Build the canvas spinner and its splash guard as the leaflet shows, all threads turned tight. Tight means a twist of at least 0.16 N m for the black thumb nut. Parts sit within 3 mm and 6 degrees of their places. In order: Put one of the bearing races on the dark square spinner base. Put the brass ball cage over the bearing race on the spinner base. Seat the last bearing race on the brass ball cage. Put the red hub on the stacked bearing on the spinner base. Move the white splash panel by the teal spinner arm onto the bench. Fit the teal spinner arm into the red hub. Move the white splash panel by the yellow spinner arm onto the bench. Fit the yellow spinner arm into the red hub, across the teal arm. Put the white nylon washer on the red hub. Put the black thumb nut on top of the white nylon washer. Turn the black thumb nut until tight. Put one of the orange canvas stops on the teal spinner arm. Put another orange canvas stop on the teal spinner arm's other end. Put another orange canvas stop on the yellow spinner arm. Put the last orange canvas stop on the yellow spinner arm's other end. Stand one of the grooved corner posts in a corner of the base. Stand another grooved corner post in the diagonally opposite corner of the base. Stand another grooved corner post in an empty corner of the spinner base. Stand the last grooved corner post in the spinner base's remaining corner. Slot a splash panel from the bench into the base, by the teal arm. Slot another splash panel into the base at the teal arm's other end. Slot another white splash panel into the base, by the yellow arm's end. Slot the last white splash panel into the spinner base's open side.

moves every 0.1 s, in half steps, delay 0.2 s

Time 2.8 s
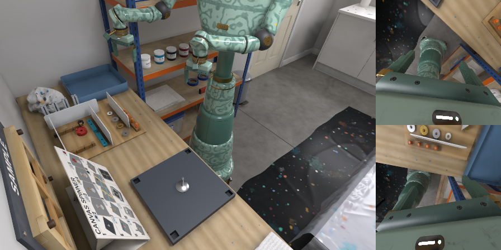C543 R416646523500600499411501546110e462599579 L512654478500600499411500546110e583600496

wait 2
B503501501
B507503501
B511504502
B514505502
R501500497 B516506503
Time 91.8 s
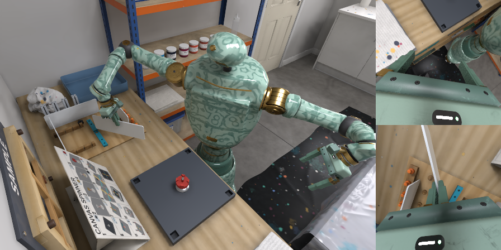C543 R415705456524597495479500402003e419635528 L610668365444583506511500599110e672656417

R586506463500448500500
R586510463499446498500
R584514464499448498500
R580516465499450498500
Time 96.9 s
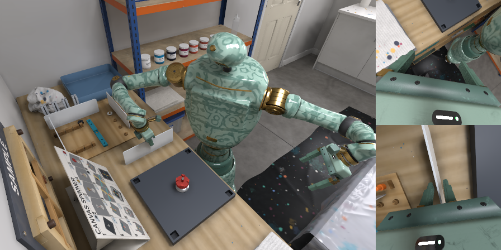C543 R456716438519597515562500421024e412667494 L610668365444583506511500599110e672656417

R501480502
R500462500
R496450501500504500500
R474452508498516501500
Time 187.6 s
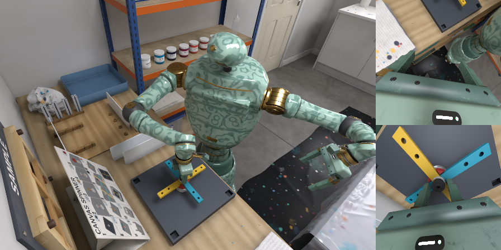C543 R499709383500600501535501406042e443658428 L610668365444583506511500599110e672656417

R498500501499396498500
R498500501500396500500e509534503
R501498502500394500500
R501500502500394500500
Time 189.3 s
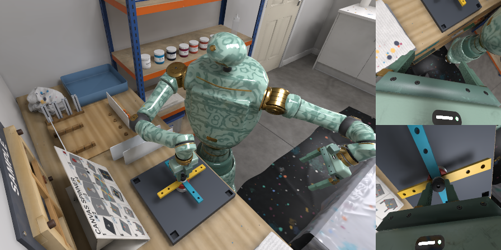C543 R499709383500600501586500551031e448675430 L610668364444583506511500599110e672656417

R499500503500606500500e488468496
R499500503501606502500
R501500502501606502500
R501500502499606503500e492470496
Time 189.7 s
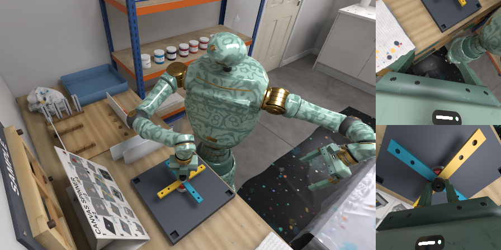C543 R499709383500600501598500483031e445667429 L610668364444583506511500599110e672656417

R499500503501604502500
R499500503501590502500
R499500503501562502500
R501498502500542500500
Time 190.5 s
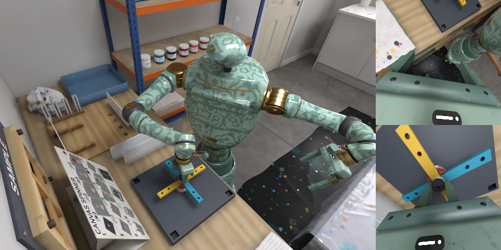C543 R499709382500600500532500405031e443659428 L610668364444583506511500599110e672656417

R501500502500578500500
R501500502500598500500e499474498
R501500502500606500500
R501500502500606500500
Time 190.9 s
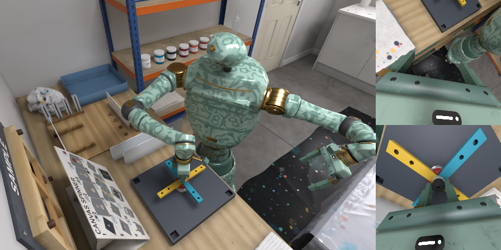C543 R499709382500600500483500402031e443653428 L610668365444583506511500599110e672656417

R501500502500606500500
R501500502500606500500
R499500503501606502500
R499500503501604502500
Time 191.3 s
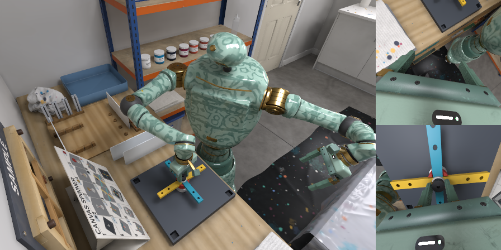C543 R499709382500600500424500435031e443648428 L610668365444583506511500599110e672656417

R499500503500604500500
R499500503501606502500e506474498
R499500503501606502500
R499500503501606502500
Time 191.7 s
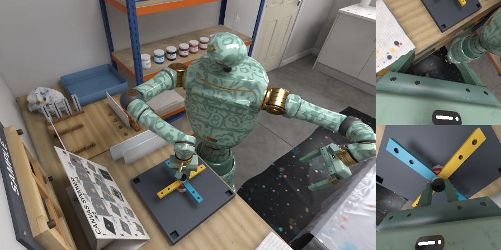C543 R499709382500600500402500517031e444639427 L610668364444583506511500599110e672656417

R499500503501604502500
R499500503499582503500
R499500503501542502500
hold
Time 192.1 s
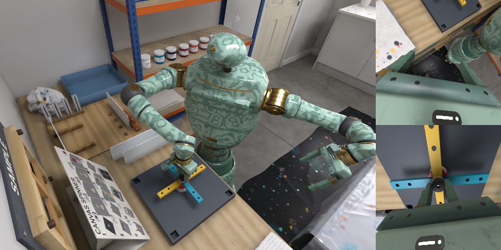C543 R499709382501600500435500576031e446634427 L610668365444583506511500599110e672656417

hold
R499500503501498502511
hold
R499500503
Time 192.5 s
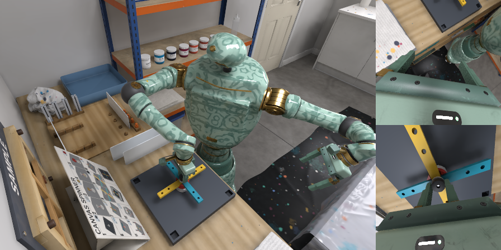C543 R499709382500600500450500587031e446632427 L610668364444583506511500599110e672656417

R501500502
R501500502500492500500
R500498500500456500500
R500498500502418499500
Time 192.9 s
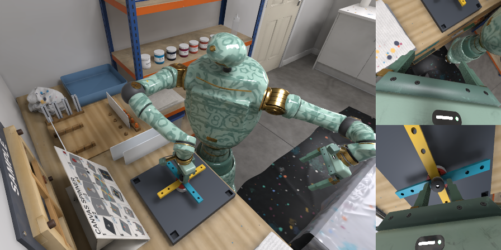C543 R499709383500600500450499586042e447632427 L610668365444583506511500599110e672656417

R500500500502398499500
R500500500499394498500
R500498500499394498500
R501498502500396500500
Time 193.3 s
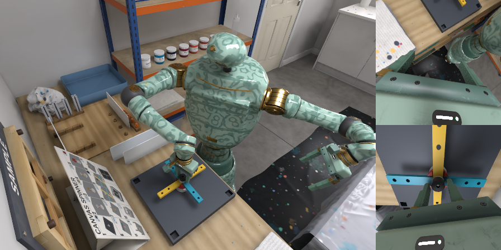C543 R499709383500600501414499551042e445637427 L610668365444583506511500599110e672656417

R500500500500396500500
R500500500500394500500
R498500501500394500500
R498500501502394499500
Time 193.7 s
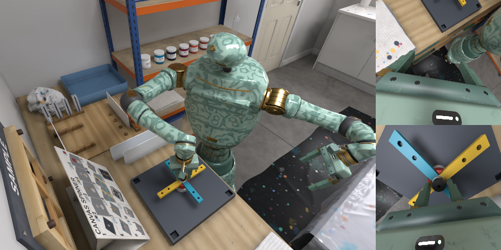C543 R499709383500600501403500476042e444644427 L610668365444583506511500599110e672656417

R500498500502394499500e499538503
R501498502500394500500
R501500502499396498500
R500500500499396498500
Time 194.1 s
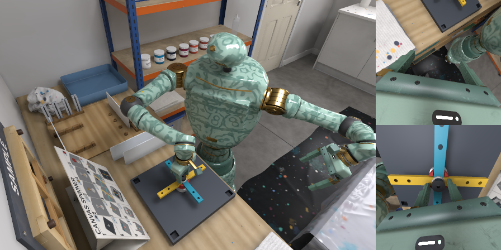C543 R499709383500600501449501414042e443651428 L610668364444583506511500599110e672656417

R500500500500394500500
R500500500500394500500
R501500502500394500500e507536503
R500498500500394500500
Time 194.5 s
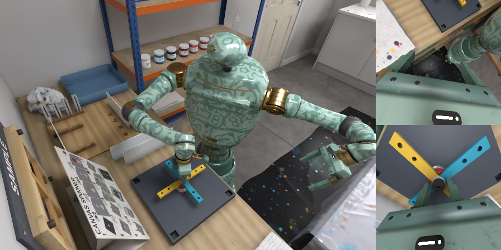C543 R499709383500600501525501403042e443658428 L610668364444583506511500599110e672656417

R500498500500394500500
R498500501499394498500
R501500502499396498500e508538504
R500500500500396500500
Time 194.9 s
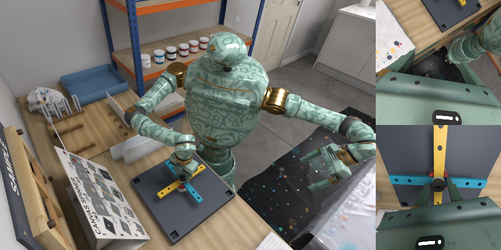C543 R499709383500600501586501449042e445665429 L610668364444583506511500599110e672656417

R500500500500394500500
R501498502500402500500
R499498503500438500500
hold
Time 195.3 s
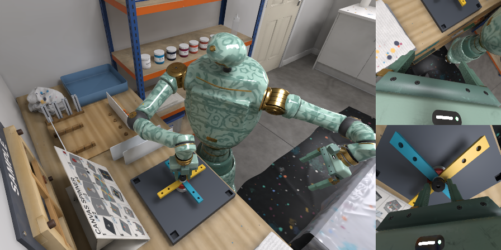C543 R499709383500600501594500534042e447673429 L610668364444583506511500599110e672656417

R500500500
hold
R500500500500500500481
hold
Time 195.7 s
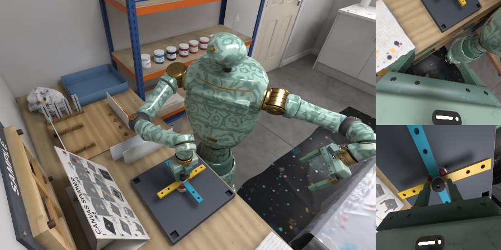C543 R499709383500600501587500550042e448674429 L610668364444583506511500599110e672656417

hold
hold
R501500502500508500500e501504502
R501500502498544501500e496494501
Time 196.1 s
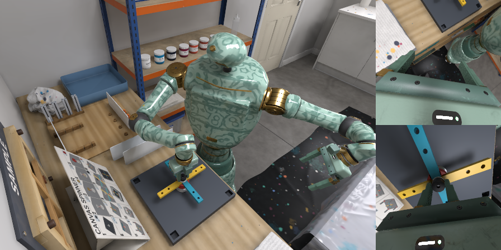C543 R499709383500600501586500550031e448674429 L610668365444583506511500599110e672656417

R501500502498582501500
R501500502500602500500
R499500503500606500500e489468498
R499500503501606502500
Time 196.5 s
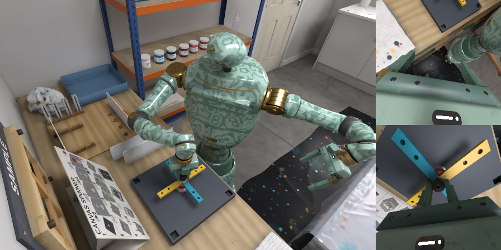C543 R499709383500600500599500512031e447672429 L610668365444583506511500599110e672656417

R501500502501606502500
R501500502500606500500
R501500502501606502500e493470497
R501500502501606502500
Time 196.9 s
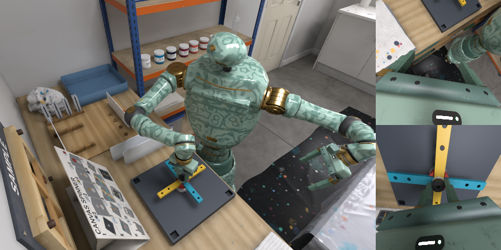C543 R499709382500600500572500430031e444663429 L610668365444583506511500599110e672656417

R501500502500606500500
R501500502500606500500
R501500502501606502500
R501500502501606502500
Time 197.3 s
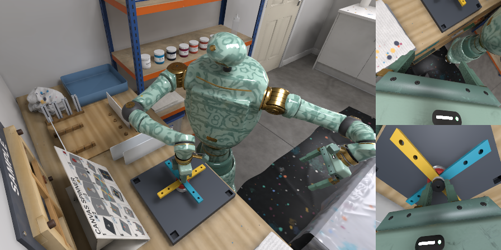C543 R499709382500600500511500401031e443658428 L610668365444583506511500599110e672656417

R501500502500606500500e501474497
R502500503500606500500
R502500503500606500500
R502500503500606500500
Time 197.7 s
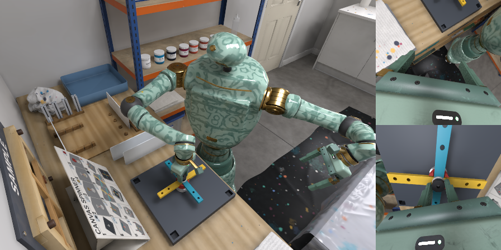C543 R499709382500600500437500422031e443651428 L610668365444583506511500599110e672656417

R501500502501604502500
R501500502501604502500
R502500503501606502500
R501500504501606502500
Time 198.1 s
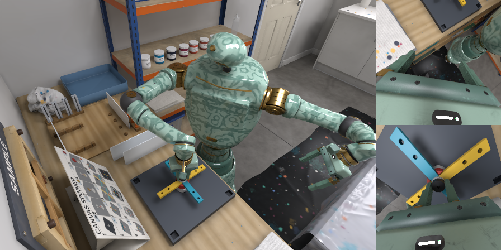C543 R499709382500600501401500489031e443644427 L610668365444583506511500599110e672656417

R501500504501606502500
R501500504501606502500
R501500504501598502500
R501500504501562502500
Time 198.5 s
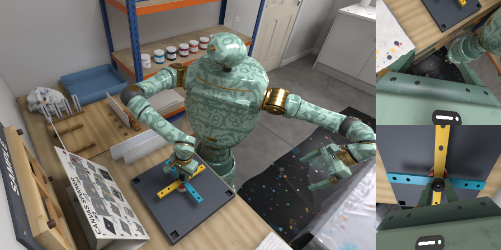C543 R499709382501600500423500563031e445636427 L610668364444583506511500599110e672656417

hold
hold
hold
R499498503500500500500
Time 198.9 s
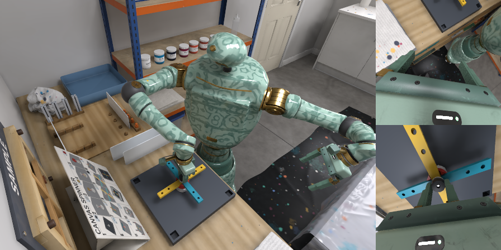C543 R499709382500600500451500587031e447631427 L610668364444583506511500599110e672656417

hold
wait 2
R499500503500498500511
R499500503501498502500
R501500504
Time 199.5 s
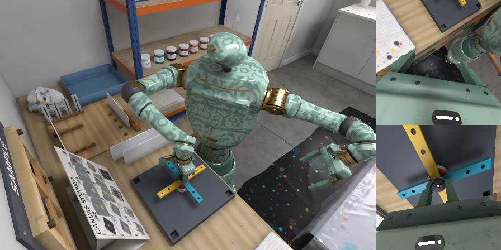C543 R499709382501600500452501588031e447631427 L610668364444583506511500599110e672656417

R501500502
R501500502500482500500
R500498500502442499500
R500498500502410499500
